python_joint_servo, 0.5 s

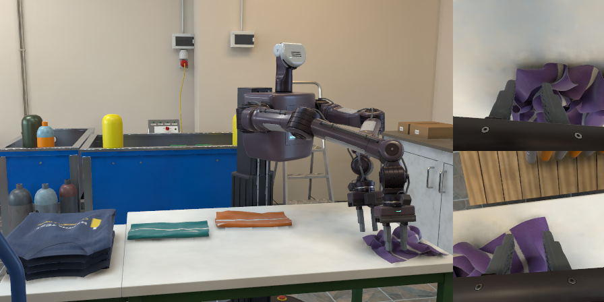R joints 94 14 -121 42 -66 13 -21, 689 -231 843, 18 -11 -98, -58 -81 -1, 37. L joints 87 -7 -100 63 -66 -9 124, 547 -143 846, 26 -17 -95, 59 81 2, 33. Torso joints 686. Base. Camera 1317 -1553 1349, -71 69 -16, 70 72 0
right.servo_j([1.633, 0.237, -2.114, 0.740, -1.147, 0.228, -0.359])
right.gripper.move(0.037)
left.servo_j([1.526, -0.131, -1.751, 1.093, -1.144, -0.158, 2.157])
left.gripper.move(0.033)
torso.move(0.686)
base.move(0.000, 0.000, 0.000)

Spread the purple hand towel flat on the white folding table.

right.servo_j([1.596, 0.207, -2.120, 0.683, -1.130, 0.248, -0.369])
left.servo_j([1.501, -0.136, -1.769, 1.060, -1.131, -0.158, 2.136])
left.gripper.move(0.032)
